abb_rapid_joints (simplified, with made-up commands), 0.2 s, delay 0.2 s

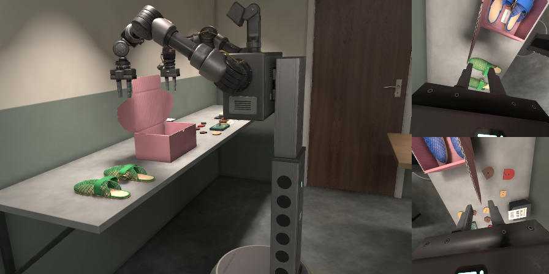R joints 121 14 -142 56 -72 48 -145, 656 -313 325, 0 -2 -100, 100 1 0, 35. L joints 127 10 -130 73 -71 43 -116, 615 192 348, 2 1 -100, -99 -12 -2, 35. Torso joints 772. Base. Camera -358 1444 522, 40 -88 -24, -91 -40 -3
T_ROB_R: MoveAbsJ [121.4,13.7,-141.5,56.2,-72.4,47.8,-144.7], v10, fine, tool0;
T_ROB_R: g_MoveTo 34.7;
T_ROB_L: MoveAbsJ [126.7,10.4,-129.6,72.7,-70.8,42.5,-116.0], v10, fine, tool0;
T_ROB_L: g_MoveTo 35.2;
Set_torso [771.8];
Set_base [0.0,0.0,0.0];

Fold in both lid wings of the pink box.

T_ROB_R: MoveAbsJ [121.6,13.8,-141.4,56.5,-72.4,47.7,-144.7], v10, fine, tool0;
T_ROB_L: MoveAbsJ [122.2,4.8,-138.2,59.5,-68.2,49.2,-129.3], v300, fine, tool0;
